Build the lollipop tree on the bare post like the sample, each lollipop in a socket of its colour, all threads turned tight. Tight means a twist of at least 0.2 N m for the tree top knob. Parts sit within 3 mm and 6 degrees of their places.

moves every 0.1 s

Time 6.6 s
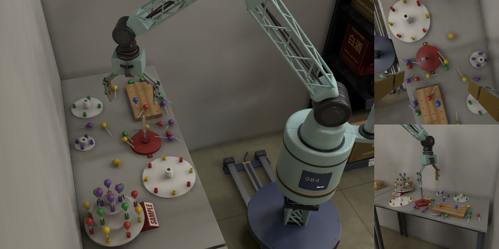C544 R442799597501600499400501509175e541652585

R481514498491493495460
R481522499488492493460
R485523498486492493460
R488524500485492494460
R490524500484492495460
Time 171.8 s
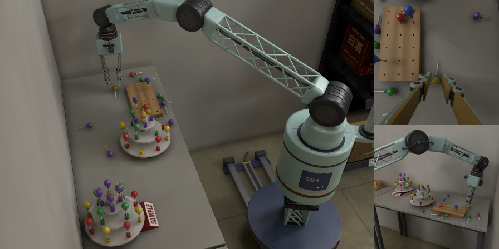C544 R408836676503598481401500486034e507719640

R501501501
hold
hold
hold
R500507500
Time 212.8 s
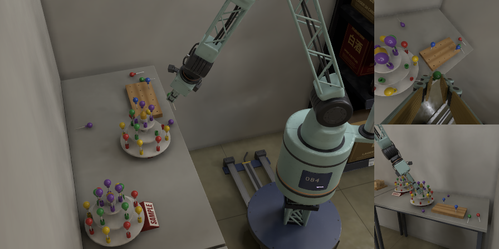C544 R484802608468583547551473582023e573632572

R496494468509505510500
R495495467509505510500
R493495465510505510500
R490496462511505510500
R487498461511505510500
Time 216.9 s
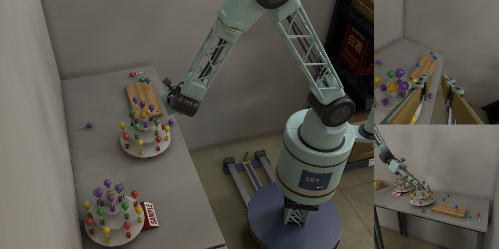C544 R478790600480557580591481536029e557643549

R493504552495517503500
R491506552495517503500
R489507551496517503500
R488509550496516503500
R488510549495516504500
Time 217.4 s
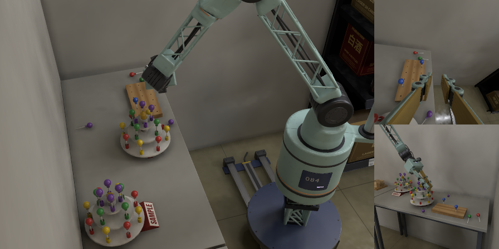C544 R473793628504565576599487506029e546648567

R487511548495516504500
R485513547496516503500
R484514547496516503500
R482517547495516504500
R482517547495516504500
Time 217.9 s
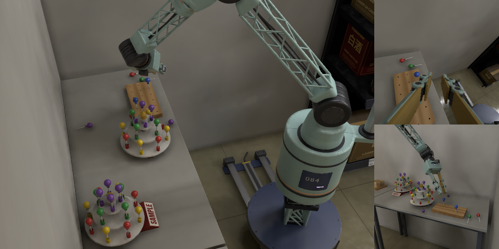C544 R465800654524574563596491474029e532660588

R481519546496516504500
R480521545496515503500
R479523543496514503500
R478526542497514504500
R478529540497513504500
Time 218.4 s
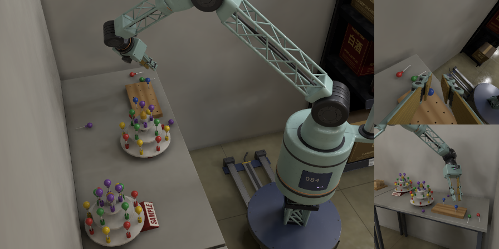C544 R453812678538581544584490446029e518682610

R477531537497512503500
R478534533497511503500
R480537527498510503500
R485534519499507503500
R490527510500504502500
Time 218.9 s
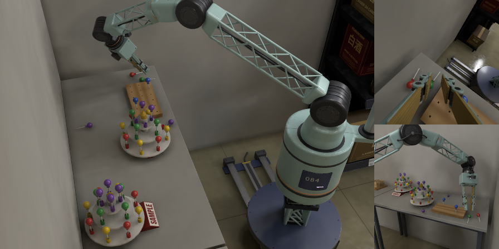C544 R442829694544585529570488429029e506710628

R495518504501502502500
R496512501501501502500
R499507500
R500503500500500501500
hold
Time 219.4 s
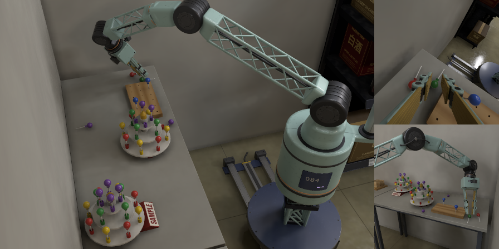C544 R441835696543586528568489427029e504715630

hold
hold
R499506500
R499512499
R499514499
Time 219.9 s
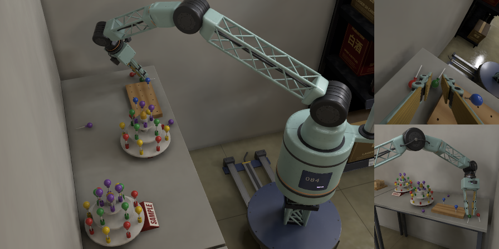C544 R441838695543586528568489427029e503716630

R500510500
R500506500
R500504500
hold
R500501500500500500471
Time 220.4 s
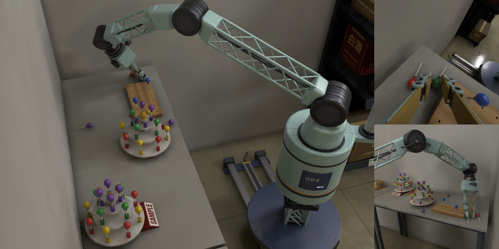C544 R441841695543586528568490427029e503718630

R500500500
hold
hold
hold
hold
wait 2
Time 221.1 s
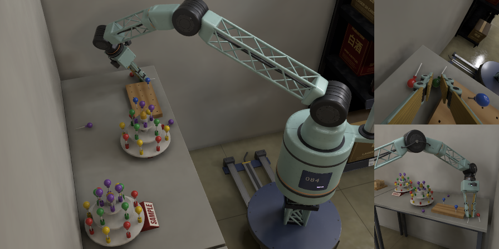C544 R441841695543586528568490427023e503718630

R500494500
R500487499499500501500
R501474495497499504500
R503463491495498508500
R505459484493497511500
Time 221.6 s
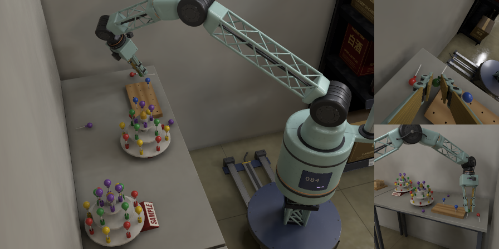C544 R441829692535590525571492430023e508706629

R506462479492497511500
R507465474491497511500
R508468470490496513500
R509469467490496514500
R509472465489496515500
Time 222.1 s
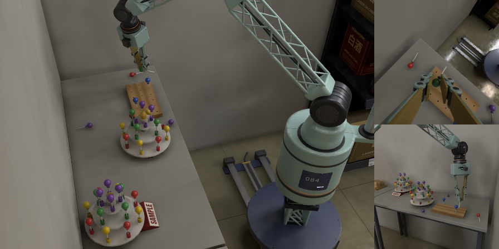C544 R446811677510598514577501436023e529674622

R509475463488495515500
R510478463488495515500
R510480462487495515500
R510483462487495515500
R509485463488495515500
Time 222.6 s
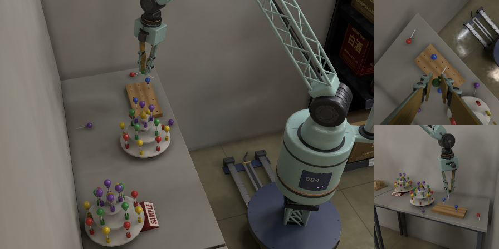C544 R451800656481598495581513443023e552652616

R508487463488495515500
R509488464488495514500
R508490466489495513500
R508492466490494513500
R508494466490495512500
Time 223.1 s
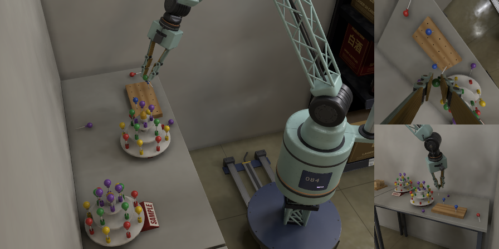C544 R456794636458588477581525447023e567641613

R508496466490495512500
R507497465491495512500
R507498462490495513500
R508500458490495513500
R508504456490494513500
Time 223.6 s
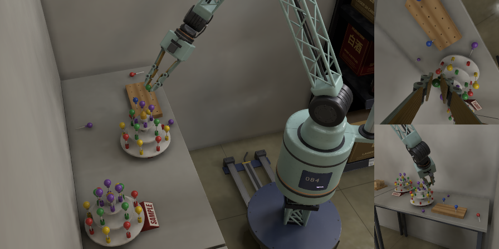C544 R461793615442571461578536449023e572639612

R509510455491494512500
R507515462492495511500
R504517475493496508500
R501517488495497505500
R500514495
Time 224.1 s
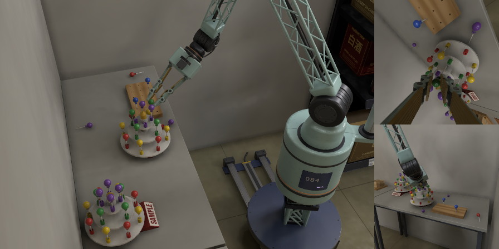C544 R464801601434557451575542449023e563644617

R500508499
R500503500
hold
hold
hold
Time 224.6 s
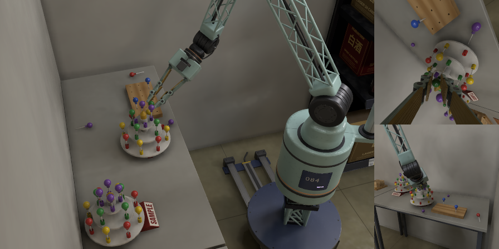C544 R464802601435557451575542449023e561646618

R500503500
R500506500
R500508500
R500509500
R500510500
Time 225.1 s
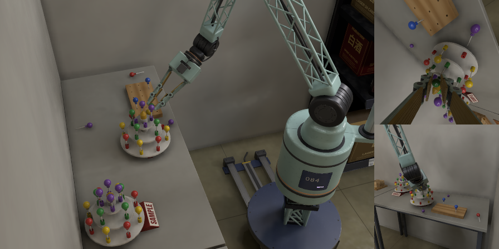C544 R464806601435557451575542449023e559648619

R500510500
R500508500
R500506500
R500503500
R500501500
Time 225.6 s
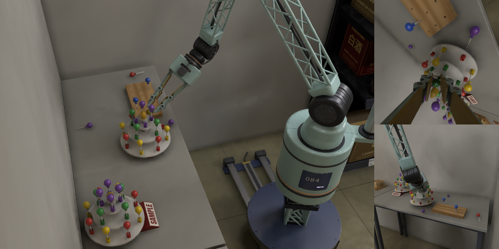C544 R464809601434557450575542449023e556651621

hold
R500501500500500500500
hold
R500501500500500500511
hold
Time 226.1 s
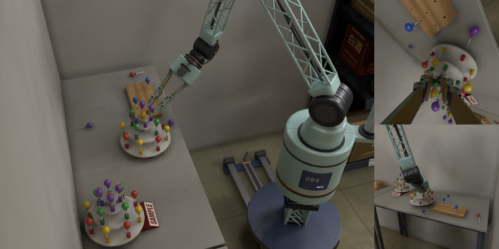C544 R464809601434557450575542449023e556651622

hold
hold
hold
R503497502
R507493506
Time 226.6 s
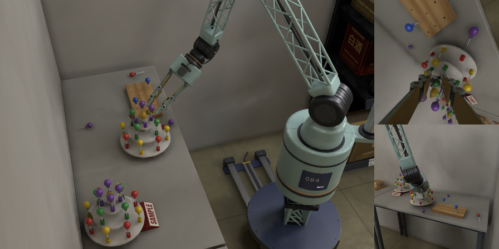C544 R465809601435557450575542449034e556651621

R511487516499501499500
R511485525498502499500
R496490532497504498500
R476500535497505496500
R461509531496506495500
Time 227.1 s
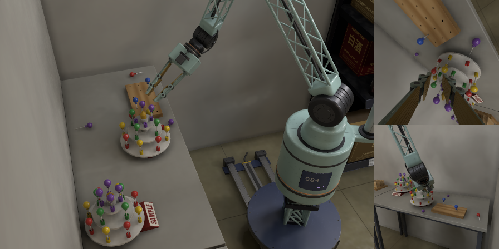C544 R461805617434558452574536443035e561649626

R456512524495508496500
R453516516496510496500
R452518511496510496500
R451518506496511496500
R451520503495511496500
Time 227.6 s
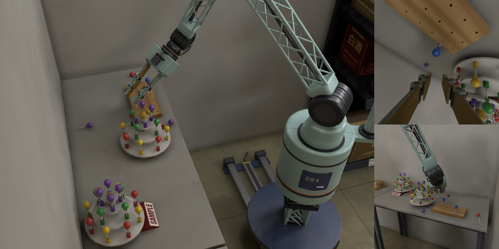C544 R436814624434560456567522429035e546661629

R452519498495511497500
R452520496496512497500
R452520491496511496500
R453520490496511496500
R453520487496510497500
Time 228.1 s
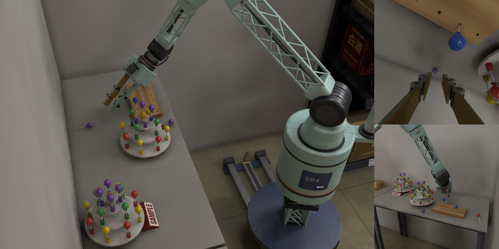C544 R410825621433563461555508417034e530674625

R455518483496510498500
R458518481497509498500
R464516480498507498500
R472513483498505499500
R482510486499504500500
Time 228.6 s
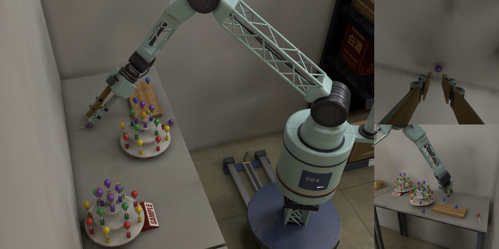C544 R391834612432565465546500411034e517686617

R490506491
R495504495500502501500
R498503498
hold
hold
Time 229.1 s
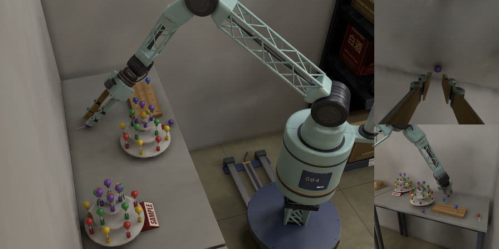C544 R389836610431564467544500410035e515687615

hold
R500507500
R500513500
R500515500
R500510500
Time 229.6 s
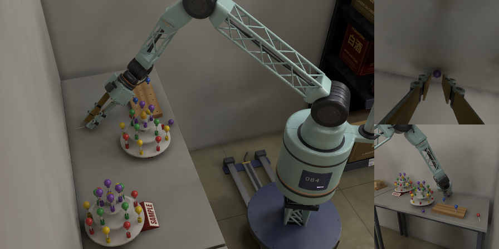C544 R389841610431564467544500410034e513690615

R500506500
R500504499
hold
R500501500
hold
R500500500500500500466
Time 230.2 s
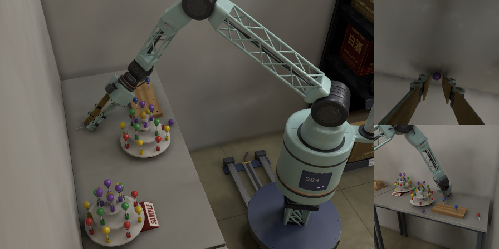C544 R389842610431564467544500410035e512692616

hold
hold
hold
hold
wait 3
R500495500
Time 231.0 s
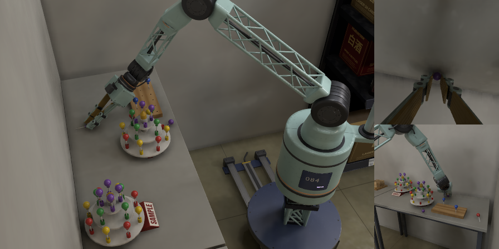C544 R389842610431564467544500410024e512692616

R502489499500500499500
R509481495502500495500
R516476491504499491500
R519476489505498488500
R517480491504498488500
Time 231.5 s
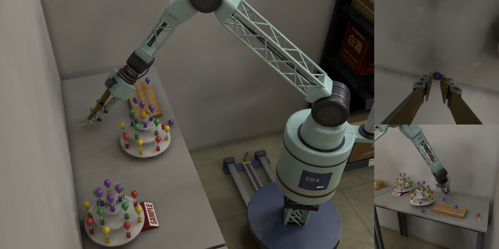C544 R395832606438572469545500410024e519680610

R515483492504498489500
R514485493504498490500
R512486493504498490500
R511486493504498490500
R512485493504498490500
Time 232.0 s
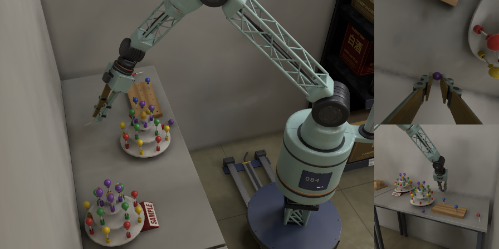C544 R402824602453584472547498412024e524671603

R513485493504499489500
R514483492505498488500
R515481491506498486500
R517479489506498484500
R518478489507497482500
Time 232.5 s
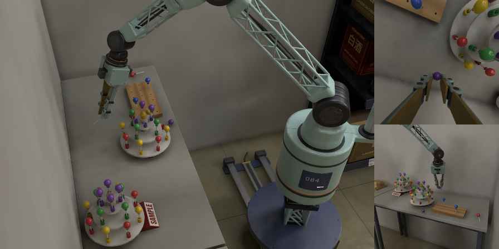C544 R410814597474594479549495413023e527666595

R519477489508497482500
R519478489508497482500
R520478488508497481500
R520478488507497481500
R520478488507497481500
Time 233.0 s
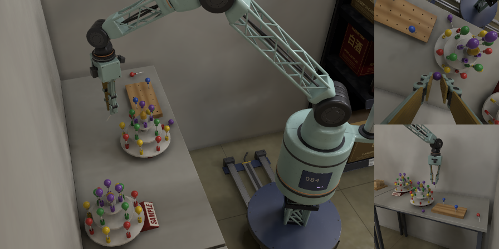C544 R421801591505600492552491415024e524668585

R522477488507498481500
R524477486508498480500
R526477485508497480500
R528479483507497480500
R530481483507497481500
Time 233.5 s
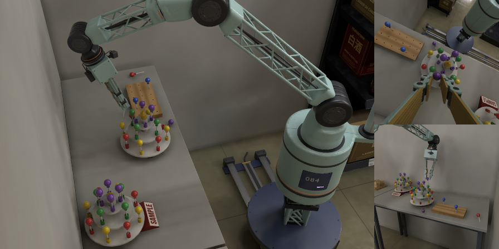C544 R435788583536593506552486416024e517675575

R525490485505498485500
R518499489503499489500
R510505495
R504506498500500497500
R501504500
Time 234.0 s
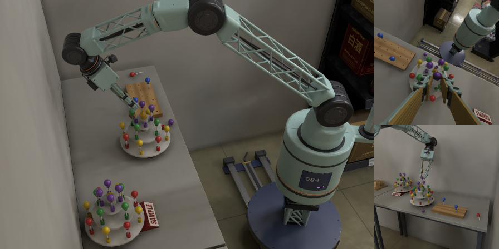C544 R443787578550586512551482416024e514679569

hold
hold
R500503500
R500507499
R500509499
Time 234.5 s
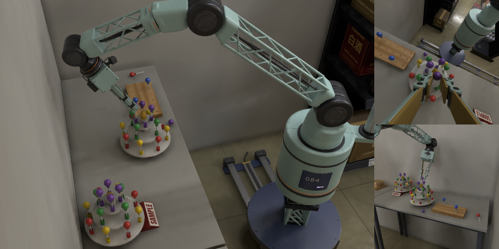C544 R443789578550586512551482416024e513680569

R500509500
R499509500
R499510500
R500508500
R500505500
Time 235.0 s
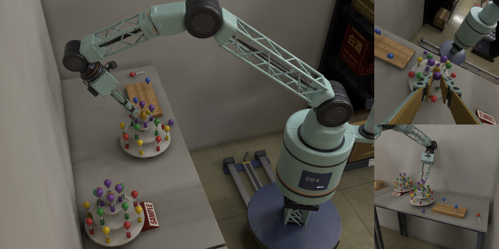C544 R443794578550586512551482416024e512682569

R500503500
hold
hold
R500501500500500500510
hold
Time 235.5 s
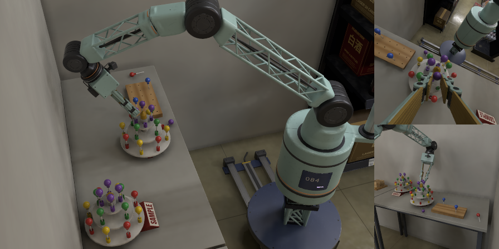C544 R443795578550586512551482416025e511682569

hold
hold
R500497500
R498492499
R495484503
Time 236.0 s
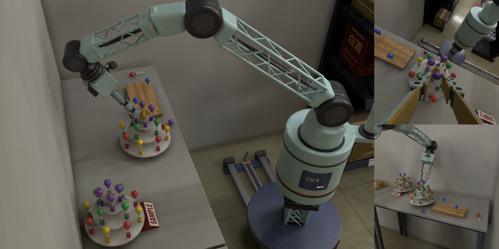C544 R443793578550586512551482416034e511682569

R491475509501500501500
R490476523
R490489539
R491504551501500500500
R493512554502500501500
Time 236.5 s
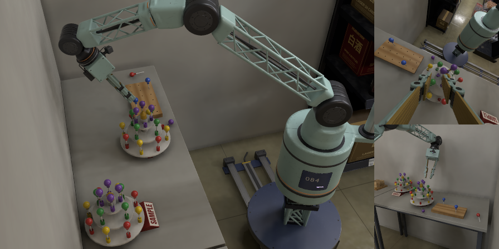C544 R437786594549586513551484416034e510683577

R495515552
R495518552502499501500
R495520551503499502500
R495521550
R495522551503499502500
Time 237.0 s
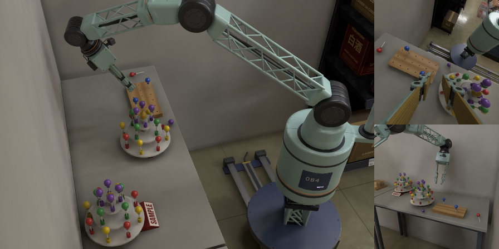C544 R435795621547587515551486415034e507690592

R495523550504499502500
R496523549504499502500
R495524549503499502500
R496523550503499503500
R496524549503499503500
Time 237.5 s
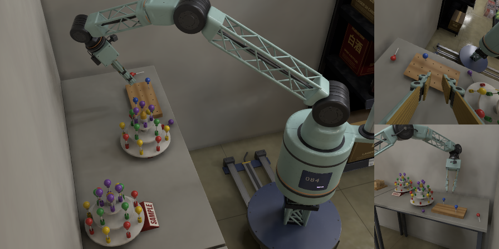C544 R432807649545587518552491415034e504700606

R496524549503499503500
R496525549503498502500
R496524549503498502500
R495525548503499502500
R496525549504499502500
